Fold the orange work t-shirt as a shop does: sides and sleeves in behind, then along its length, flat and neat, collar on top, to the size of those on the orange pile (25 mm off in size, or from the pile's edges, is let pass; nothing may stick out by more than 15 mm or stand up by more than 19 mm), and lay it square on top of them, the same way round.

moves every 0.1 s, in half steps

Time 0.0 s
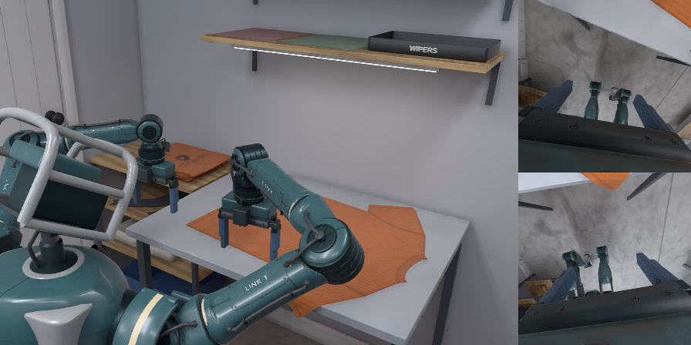C522 R498640489501600501589500455110e532599423 L434644551501600500590500456110e362602537

hold
B503500499
B512500495
B524500489
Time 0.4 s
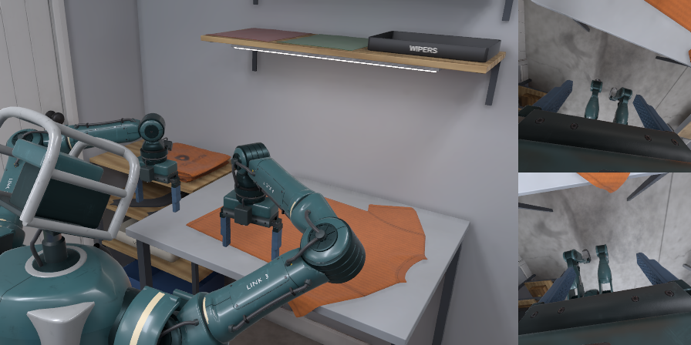C522 R500640491501600501589499454110e533599424 L437644554501600501589500455110e363602539

B537500484
B547500480
B554500477
B560500474
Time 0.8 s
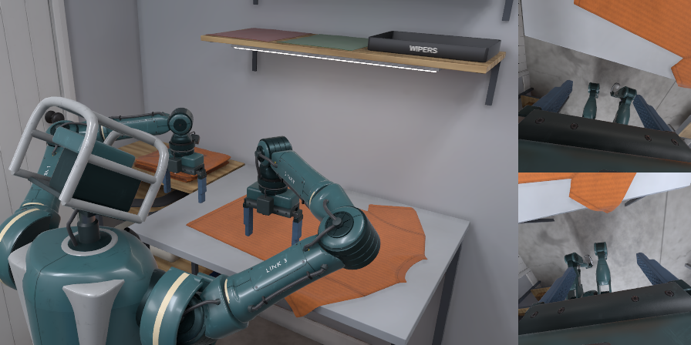C522 R513640504501600501586499449110e541599434 L454644570501600500586500449110e378602558

B564500473
B565499472
B564499472
B560499474
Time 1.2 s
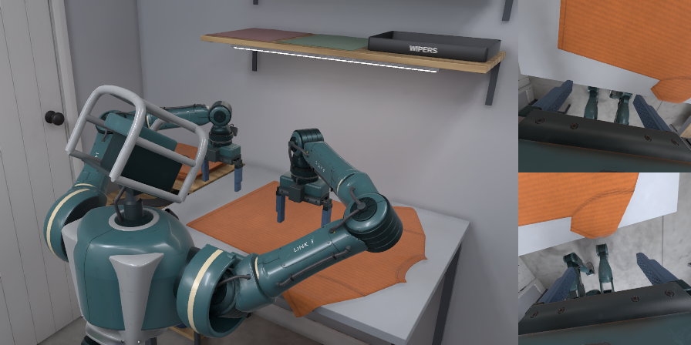C522 R532640520501600500581500442110e553599448 L479645591500600500582500442110e402602585

B554500477
B546500480
B536500484
B525500488
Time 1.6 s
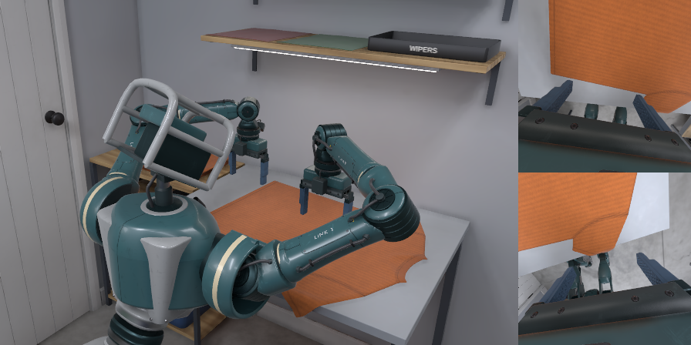C522 R545640530501600500578500437110e563599457 L496645604500600500578500438110e421602604

B514500494
hold
hold
hold
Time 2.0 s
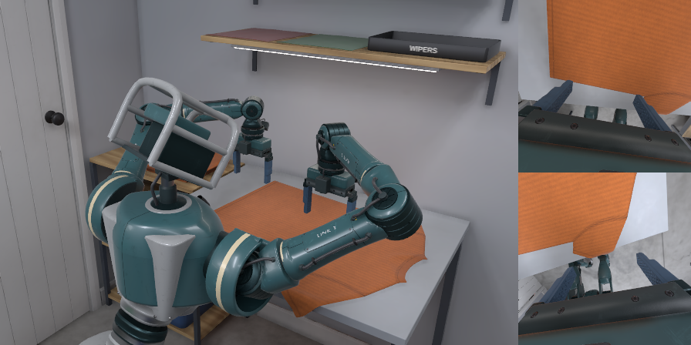C522 R546640531501600500578500437110e565599459 L498644605501600500578500437110e424602607

hold
hold
hold
hold
R500506500500506500500 L492498506502498499500
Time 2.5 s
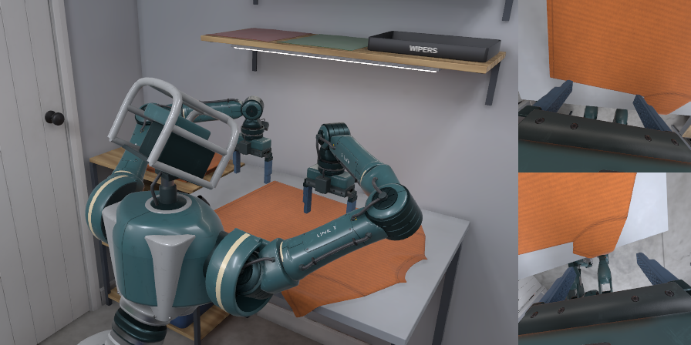C522 R546640531501600500577500437110e565599459 L498644605501600500578500437110e424602607

R499512498500514500493 L484496516504494499500
R499520498500522500500 L475492523507490499500
R500524497500526500491 L471490527509488498500
R500526497500528500500 L466490531507486496500
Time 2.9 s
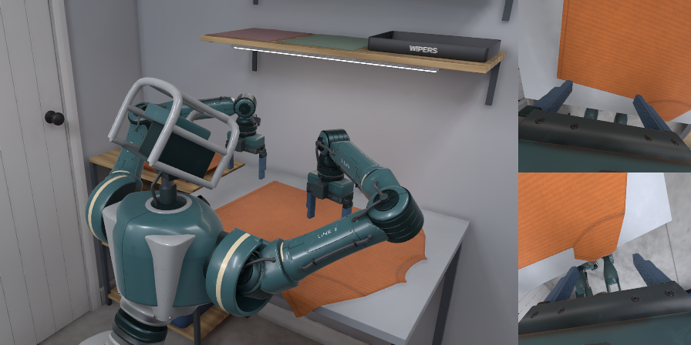C522 R546645530501600500565500424098e566600458 L492643610502600506583502444110e419601607

R499526498500530500496 L464490532509486498500
R499528498500530500500e499500496 L466488531509486498500
R499528496500530500495e498498494 L467488533510488497500
R497526497500530500500 L464490532510488497500
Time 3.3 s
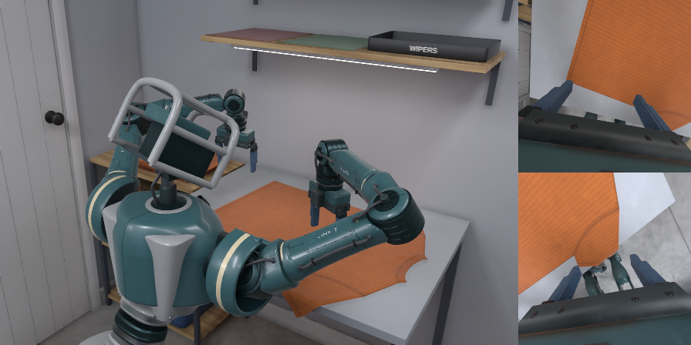C522 R546651530501600500547500411089e566600457 L485640617504599513588503452110e411602608

R499526498500528500495 L464490532509486498500
R500526497500528500500 L466490531509486498500e469496494
R500526497500530500495 L467490533509486498500
R499526498500530500500 L466488531509486498500
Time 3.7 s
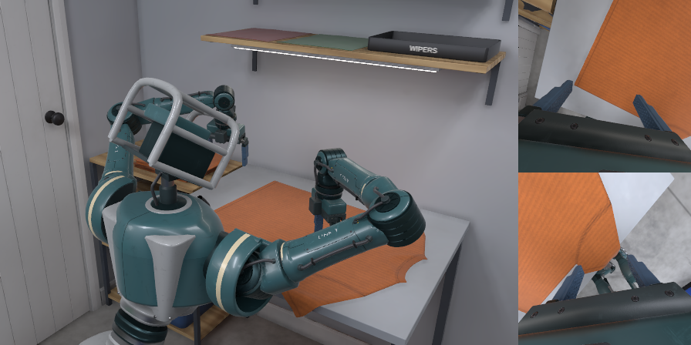C522 R546657529501600500526500403079e566601457 L478638624504598519592504462110e404601607

R499526498500530500496 L464488532509486498500
R500528497500530500500 L466488531510486497500
R499528496500528500495e511518501 L466488531510488497500
R499526498500528500500 L466490531509488498500
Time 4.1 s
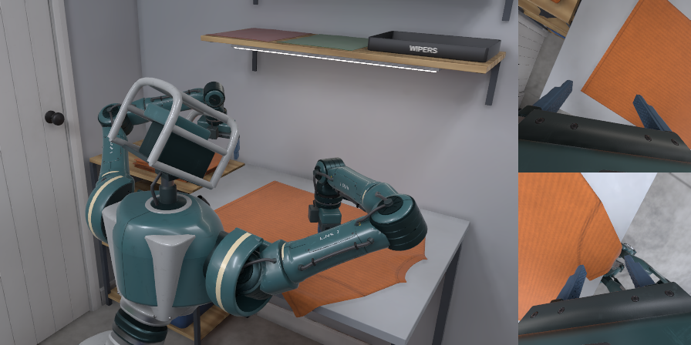C522 R546662529501600500504500400070e568603457 L470636631504596527596504472110e397603607

R499526498500530500495 L466490534509486498500
R499526498500530500500 L464488532509486498500
R500526497501530502496 L464488532509486498500e475500492
R500526497500530500500 L466488531510486497500
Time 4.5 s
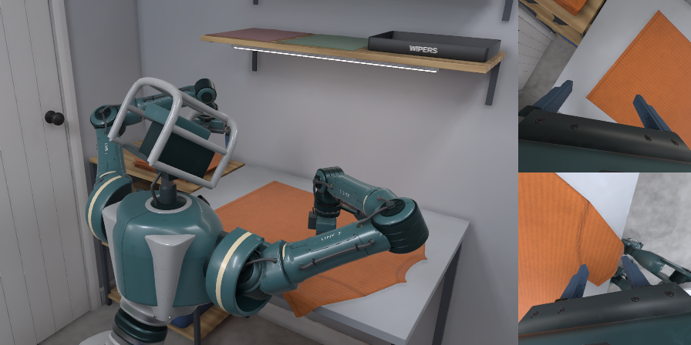C522 R546668528500600500481500402061e569605457 L462633638502594533598504482110e392604606

R500528497500528500495e510520502 L466488531512486498500
R499526498500528500500e511522504 L464490532509486498500
R500526497500530500495 L464490532509488498500
R497526497500530500500e507514502 L464488532510488497500
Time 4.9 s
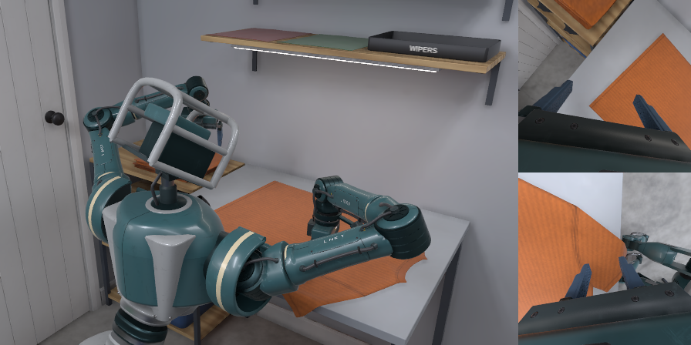C522 R546674528501600500460500408051e570608457 L455631645501592540600503492110e387605605

R497528497500528500496e510522502 L466488531510486497500
R500526497500530500500e508518501 L466488531509486498500
R500526497500528500497 L466488531509486498500
R499520498500522500500 L471492524507490499500
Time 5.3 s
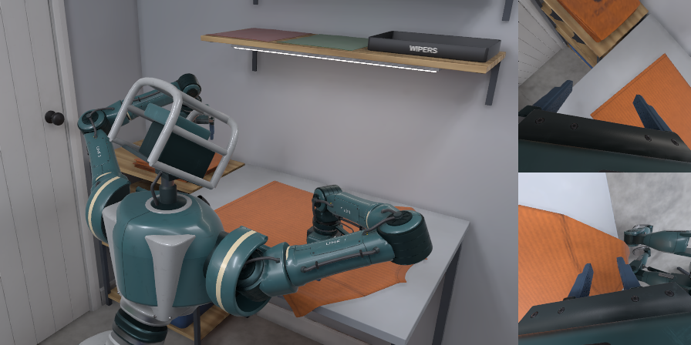C522 R546680527500600500442500419044e572612458 L447628652498589546600500503110e383607604

R499514498500516500500 L480494517504492499500
R500508500500510500500 L489496509504496499500
hold
hold
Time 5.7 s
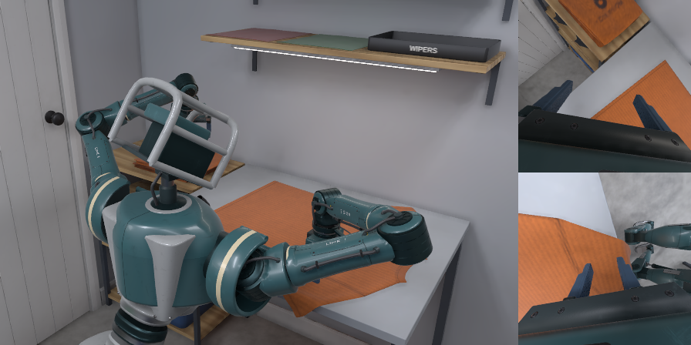C522 R546681527500600500437500423044e572612458 L445628653498588548600500505110e381608604

hold
R500502500 L502512493497494500496
L504528486493488498489
R499504498 L505544478491484495500
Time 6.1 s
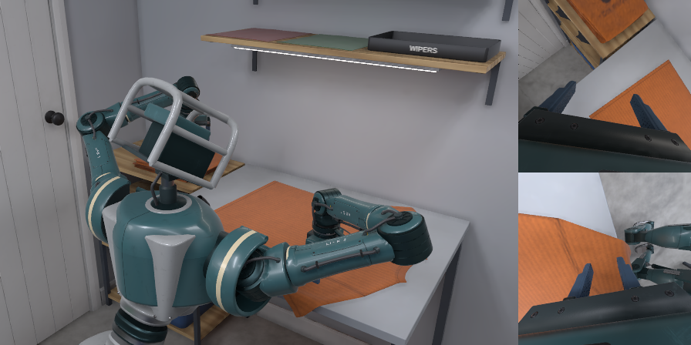C522 R546682527500600500437500422044e572612458 L446632651496589545599499511099e382608604

R499506498500500500497 L504554471486478493493
R499508498 L504560468486476493500e497510503
R499508498 L507560468486476493492
R497508497 L506558466486476493500
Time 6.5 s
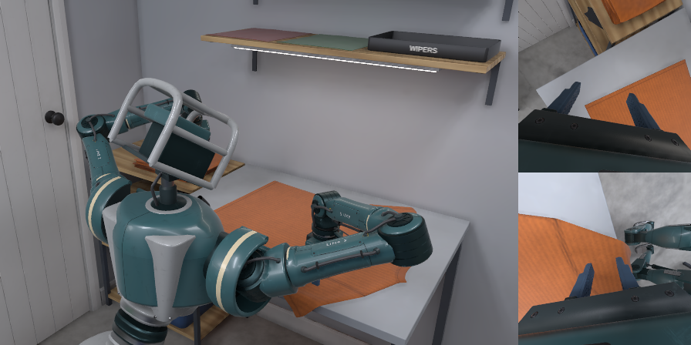C522 R545683527500600500437500422041e572613458 L447644645494594535596496529084e381611605

R499506498 L506560466486476493493
R499506498 L507560468486476493500
R499508498 L509558467486476493493
R499508498 L509558467486476493500
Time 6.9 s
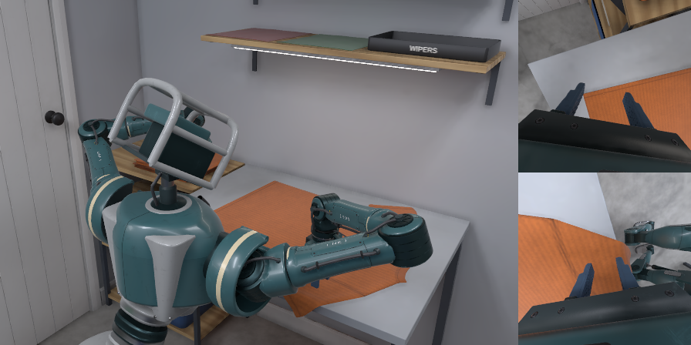C522 R545685527500600500437500422041e573614458 L449657637493597524589495546070e380615607

R499506498501500502497 L507558468485476492493e495512504
R499506498e503510500 L506560466485476492500
R499508498 L506558466486476493493
R499508498 L507560468486478493500
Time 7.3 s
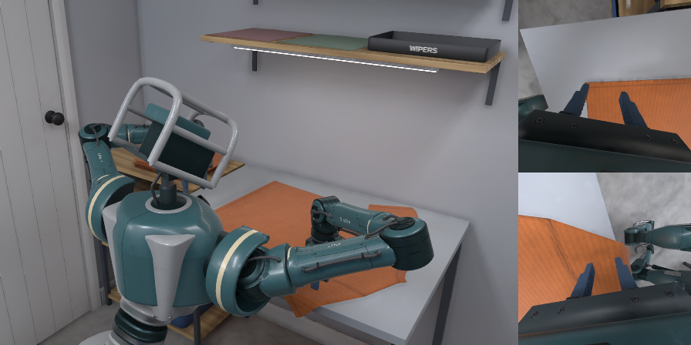C522 R545686526500600501437500422038e573615458 L450670630495599513579496562055e380618608

R499506498 L508558470486478493492
R499506498 L509558467486476493500
R499508498 L509556467486476493497
R499506498 L507546474489480493500
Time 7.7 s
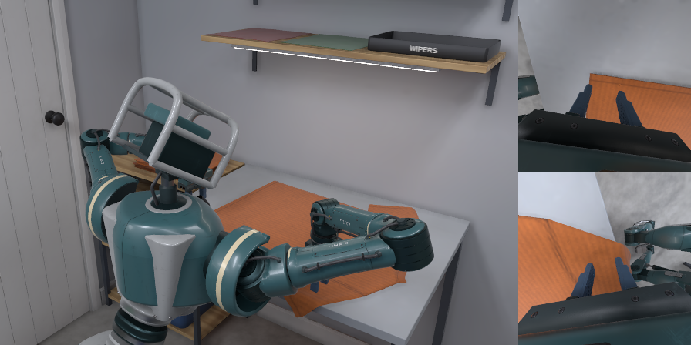C522 R545688526500600501437500422038e574616458 L452683623499600502566499575044e379623609

R499504498 L504532483492486496500
L502516490496494498500
hold
hold
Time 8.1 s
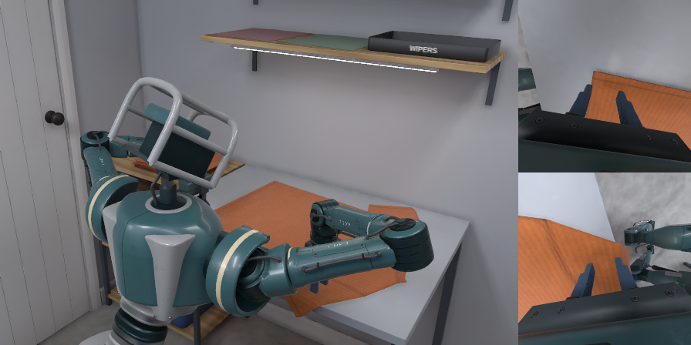C522 R544688526500600501437500422038e574616458 L452686622500600500563500577044e379624609

hold
R500504500 L500506500
R500510500498498501500e504512505 L500514500
R501514502e507518505 L500522500e503500500
R501516502e507518505 L500528500e503500500
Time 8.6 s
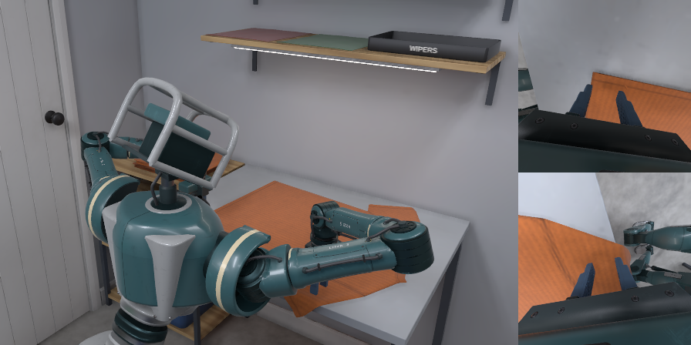C522 R544690526499600500438499422038e574618459 L452689622500600500563500578044e379625609

R503516500499500498500e505512503 L500524500
R501512502 L500518500
hold
L500502500
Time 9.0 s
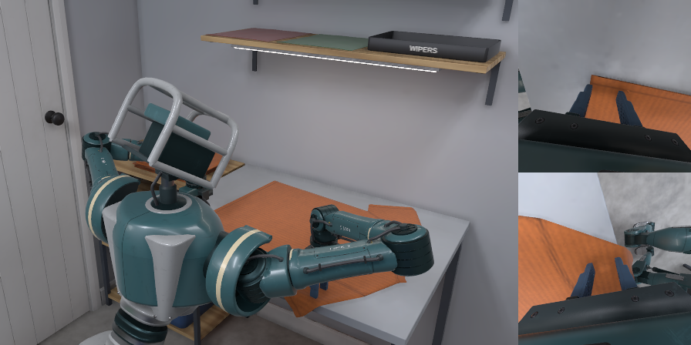C522 R545693526500600499438499422038e575620460 L453692622500600500563500577044e380625610

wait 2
R500502500 L500502500
R502504499 L500504500
R502506499 L500506500
R500506500 L500506500
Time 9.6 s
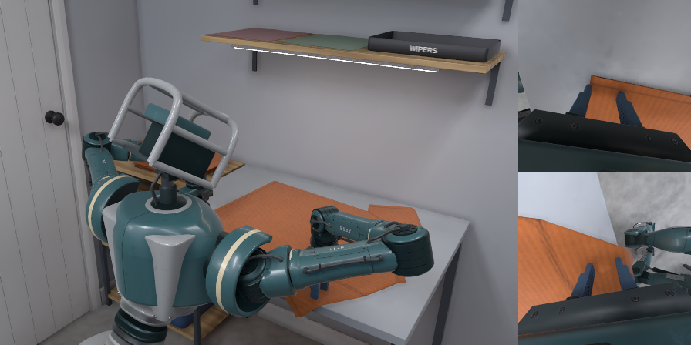C522 R545693526500600499438499422038e575620460 L453693622500600500563500577044e380626610

R498506501 L500506500
R500506500 L500506500
R499506498 L500506500
R499504498 L500506500
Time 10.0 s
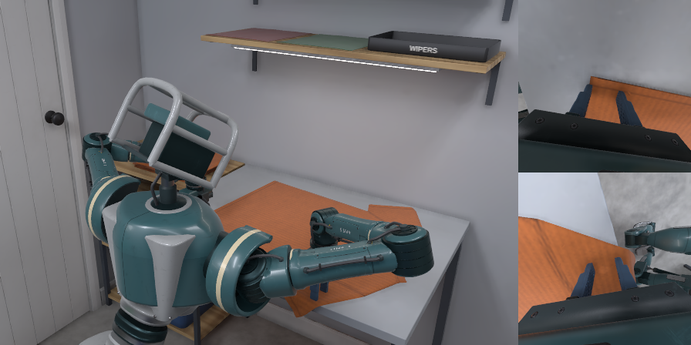C522 R545695526500600499438499422038e575620460 L453694622500600500563500577044e380626610

R500506500500500500497 L500508500
R500506500500500500509 L500508500
R500506500 L500506500
L500508500
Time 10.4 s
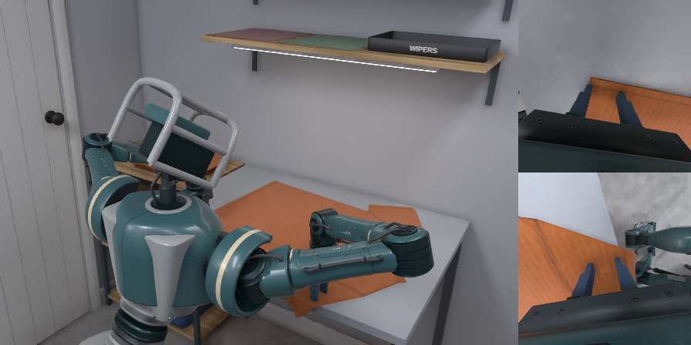C522 R545695526500600500438500422037e575621460 L453695622500600501563499577044e380626610

hold
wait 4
R500506500498500501496 L500506500498500501495
R503506503 L501506502
R504506505500500500492 L503506503498500501490
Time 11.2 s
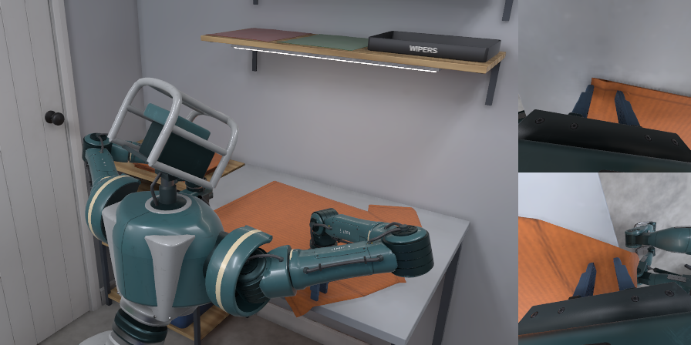C522 R545695526500600500438500422032e575621460 L453695622501600501563499577039e380626610

L504506505
R503506503498500501495 L504506505498500501495
R504506505 L502506506
R504506505498500501496 L502506506498500501495
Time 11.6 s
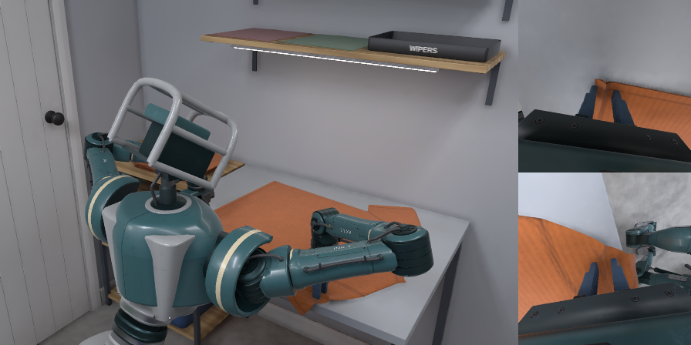C522 R545695527500600500438500422023e575621461 L454695623500600501563499577027e381626610

R505504503 L504506505
R505504503500500500495 L504506505498500501494
R504506505 L502506506
R504506505500500500495 L502506506500500500495
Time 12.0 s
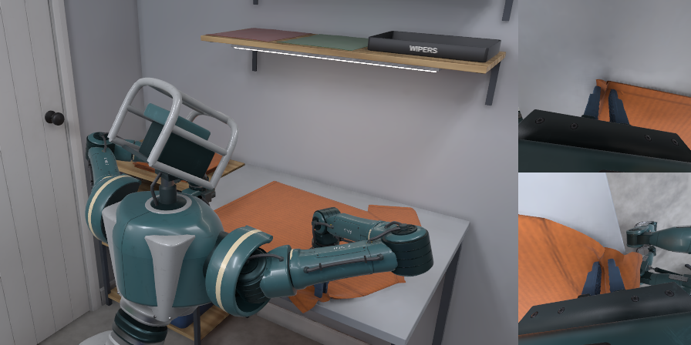C522 R546695528500600500438500422014e575621461 L455695624500600500563500577016e382626611

R504506505 L504506505
R504506505498500501497 L504506505498500501496
R505504506 L505506506
hold
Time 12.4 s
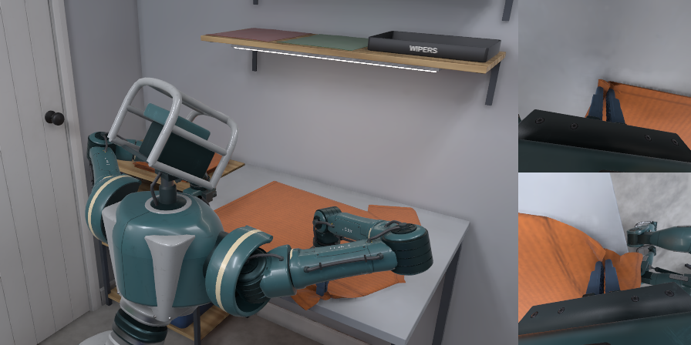C522 R547695529499600500438499422005e576621462 L455695625500600500563500577008e383626611

R501506502 L501508504
R501506502
hold
L500506500
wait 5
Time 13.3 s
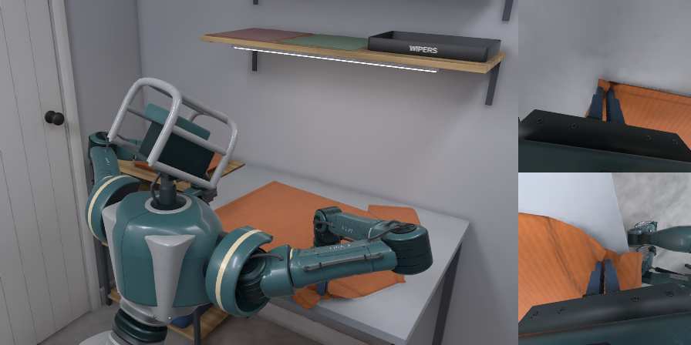C522 R547695529499600500438499422005e576621462 L456695626500600500563500577007e384626611

L500508500
hold
hold
L498506501
hold
hold
hold
L500508500
hold
hold
L500506500
hold
hold
hold
hold
L500508500
hold
hold
L498506501
hold
hold
L500508500
hold
hold
L500506500
hold
hold
hold
hold
hold
L498508501
hold
hold
L500506500
hold
hold
hold
hold
L498508501
hold
hold
L500506500
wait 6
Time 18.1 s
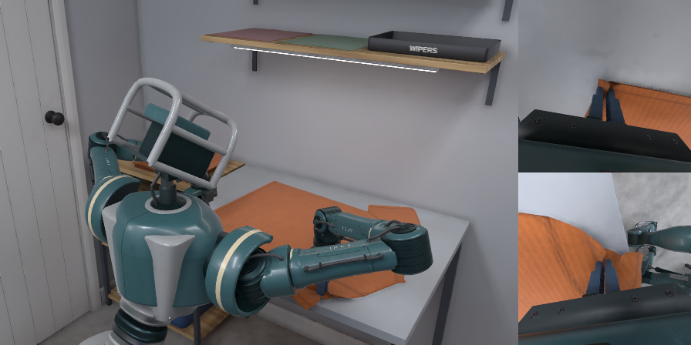C522 R547695529499600500438499422005e576621462 L456695626500600500563500577007e384626612

R502498499500502500500 L497500500
R500492497 L496494498
R492488491495502504500 L492488491497498503500
R486484483490500506500 L486484483495498504500
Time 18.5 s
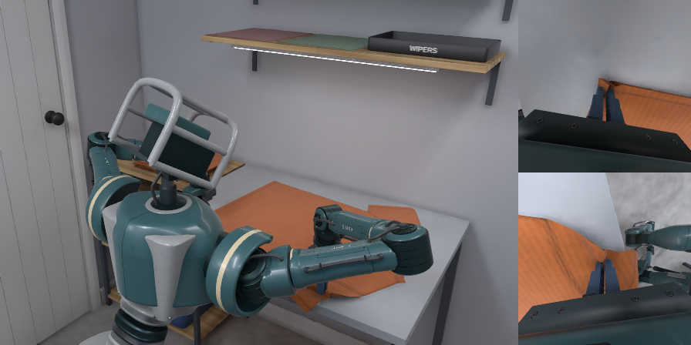C522 R546693528498600497437496423005e575620462 L455693624499600499563502578007e383626611

R484488477488500507500 L481486477494500505495
R478494474491500508500 L478492474494500505500
R477496472491500508500 L478496471494500505500
R478496474491500508500 L480496473495500504500
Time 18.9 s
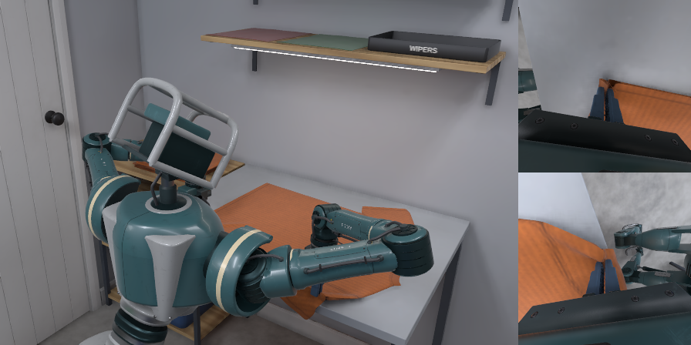C522 R542691522492599490437487423005e575620460 L450692618495600494563507578004e380626610

R480496473492500506500 L478496474495500504500
R478496471492500506500 L477496472495500504500
R477496472492500506500 L477496472495500504500
R479498475494500505500e498496494 L479498475
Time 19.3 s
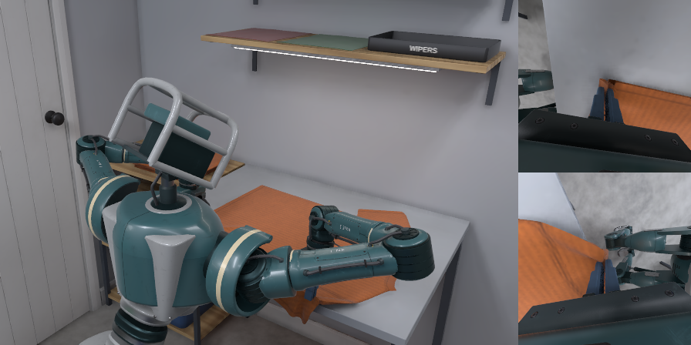C522 R537691516488598485438480424005e575621458 L445691613493599492562511578004e376628608

R483498480495500504500 L485498479497500503500
R487498485497500503500 L487500485
R492500491497500503500 L494500492
L497500497
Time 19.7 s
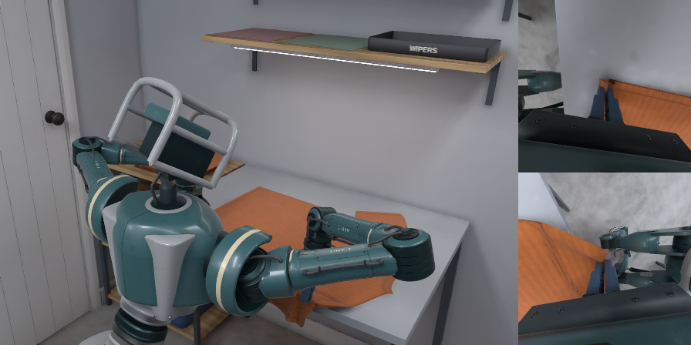C522 R535690514486597482438477425005e575621457 L443691610492599491562512577004e373628607

hold
hold
hold
hold
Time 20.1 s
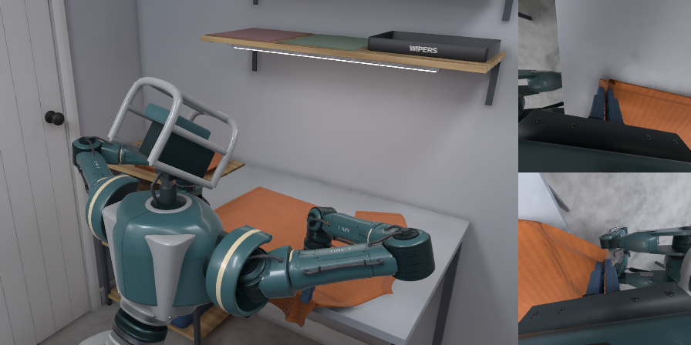C522 R535690514486597482438477425005e575621457 L443691610492599491562512577004e373628607

hold
hold
hold
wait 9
R495500494498500501500 L495500494498500501500
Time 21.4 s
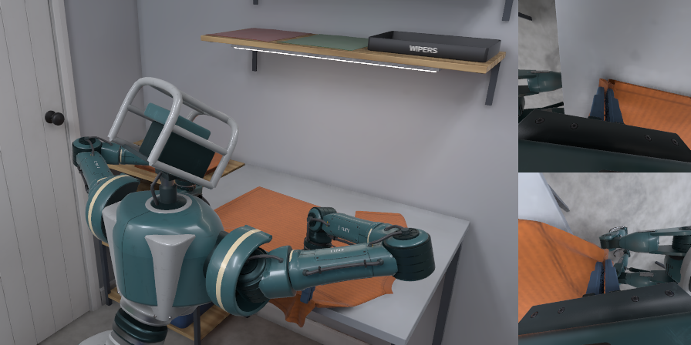C522 R535690514486597482438477425005e575621457 L443691610492599491562512577004e373628607

R487500485495500504500 L488500486497500503500
R479498475492500506500 L481498477494500502500
R476498468491500508500 L476498471495500504500
R472498463489500509500 L473498468494502505500
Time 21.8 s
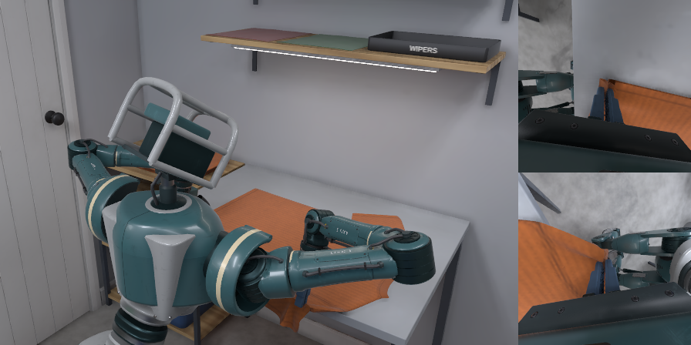C522 R530690508481595477440470426004e575622456 L439690605490599487562516577004e370630605

R472498463489500509500 L475498467494502505500
R472498466489500509500 L475498467494500505500
R472500466489500509500e497498497 L473498468494500505500
R472500466488500510500e499498498 L474498469494500505500
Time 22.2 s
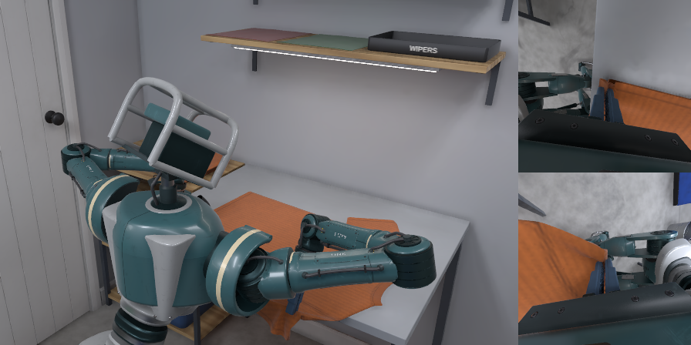C522 R524690500475592469442460429004e575622454 L433690598487598483562522576004e366633603

R473498468489500509500 L476498471494500505500
R477498472491500508500 L479498475494500505500
R483498480493500504500 L485500482
L491500489497500503500
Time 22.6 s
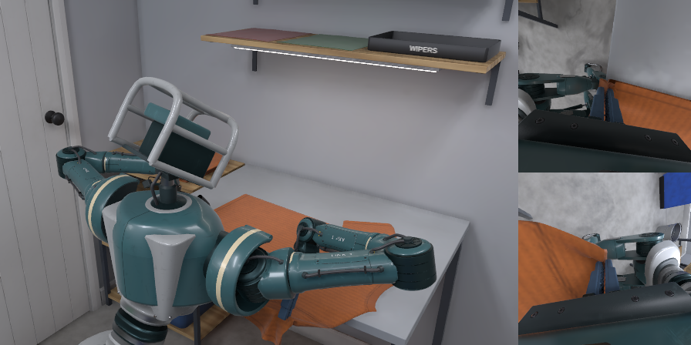C522 R520690495471588464444453432004e575623453 L429690593484597480561526575004e363634601

R497500497
hold
hold
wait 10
R503490503 L501496502
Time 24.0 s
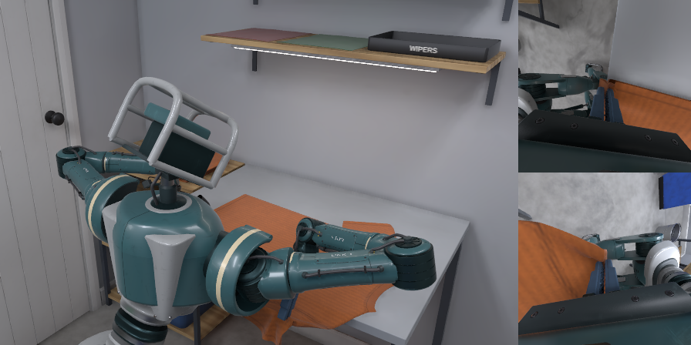C522 R520690495471588464444453432004e575623453 L429690593483596479561526575004e363634601

R505480506 L503492503
R509468511501500502500 L504490505498500501500
R512460514 L504488505
R514460517 L505486506497500503500
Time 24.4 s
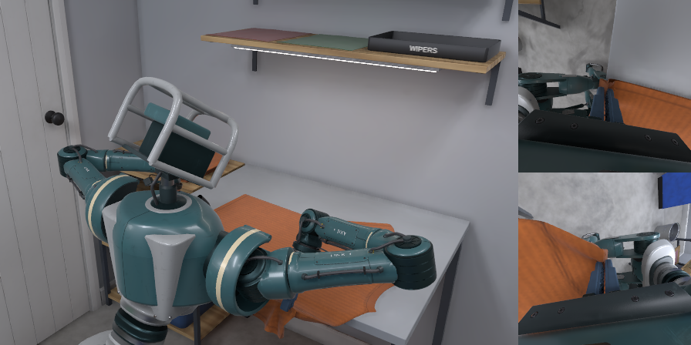C522 R521683497470589464444453431004e574621452 L430688593483596479561527575004e364633601

R515462521 L506486508497500503500
R518464524498498501500 L507488512497500503500e514482507
R522466526 L507488512497500503500
R524470529e497480513 L510488512497500503500
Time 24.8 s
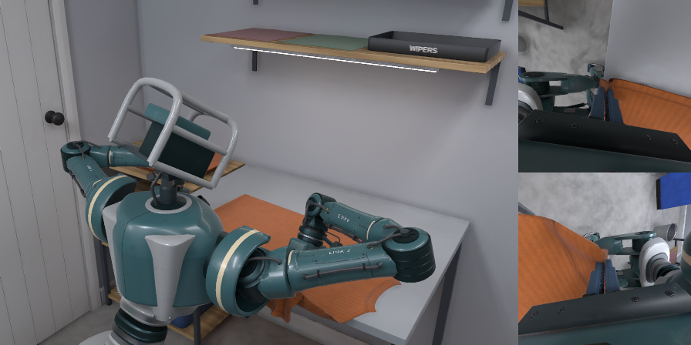C522 R525675502470588464445453431004e574618455 L431685596481595477560530574004e367630603

R524476532 L509492511495500504500
R525478533 L509494514495500504500
R528482534 L510494512497500503500
R528484534 L512494514497500503500
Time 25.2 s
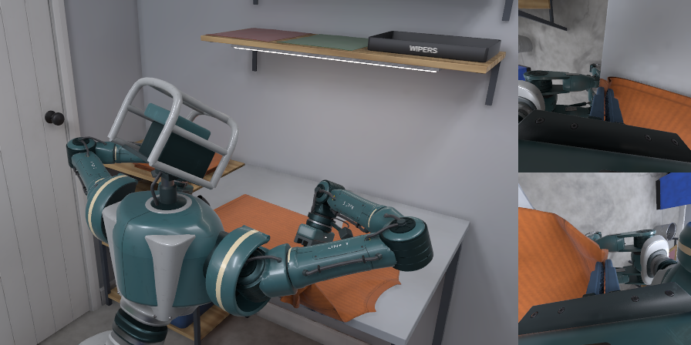C522 R531670509470588463445453431004e574615459 L433683598479594474559533573004e370628605

R527486535 L510494515497500503500
R528488537 L510494515495500504500
R530490535e498488525 L512496514495500504500
R531494537e496486527 L512498514495500504500
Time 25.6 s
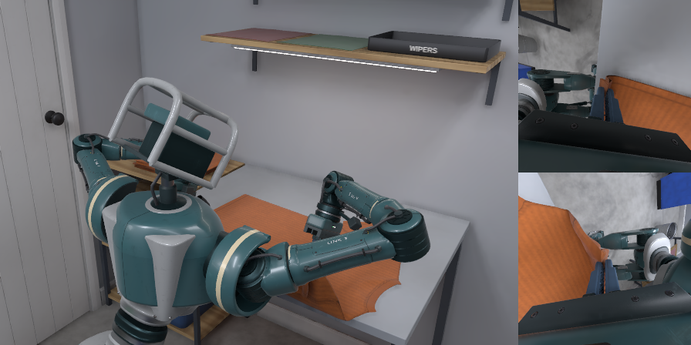C522 R537667517470588463445453431004e573613465 L436682601477593471558537572004e375626607

R529498538 L510500515497500503500
R529504538 L511502517497500503500
R530508535 L513502515495500504500
R528514534 L512506514495500504500
